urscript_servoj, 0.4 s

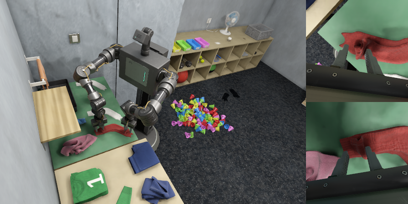R joints 89 1 -119 86 -61 1 -71, 498 -36 800, 0 0 -100, -92 39 0, 40. L joints 88 15 -122 123 -63 -19 -153, 362 137 799, 0 0 -100, 21 -98 0, 40. Torso joints 733. Base. Camera 1138 690 2058, -65 -32 -69, -56 81 15
servoj([1.5554, 0.0091, -2.0757, 1.4954, -1.0658, 0.0213, -1.2417]) # right
rq_move(162) # right
servoj([1.5446, 0.2542, -2.1301, 2.1549, -1.0957, -0.3244, -2.6752]) # left
rq_move(163) # left
set_torso([0.733])
set_base([0.000, 0.000, 0.0000])

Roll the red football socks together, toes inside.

servoj([1.5620, 0.0108, -2.0713, 1.5008, -1.0706, 0.0267, -1.2379]) # right
rq_move(155) # right
servoj([1.5531, 0.2519, -2.1249, 2.1615, -1.1005, -0.3145, -2.6657]) # left
rq_move(156) # left
set_base([0.000, 0.000, 0.0003])
